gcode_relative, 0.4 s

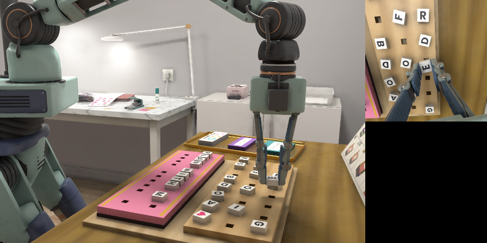R 581 -333 73, 0 0 -100, 98 -21 0, 22. Base. Camera 385 -993 307, 4 98 -20, 100 -4 0

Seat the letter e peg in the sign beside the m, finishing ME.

G91 G1 X-32.8 Y-7.0 Z12.9 A0.0 B0.3 C24.4 S14.0
